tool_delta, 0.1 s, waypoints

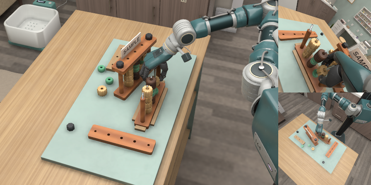R 56 954 986, 0 100 0, -98 0 -20, 32, tips 14 21 124, 24 69 125, 6 68 125, -10 43 55, -22 42 51. Base. Camera 1064, 0 72 69, 100 0 0

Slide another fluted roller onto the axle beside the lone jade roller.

R499500501500500499486t500511498i499495499m501495498r500500500l500500500 B500500500
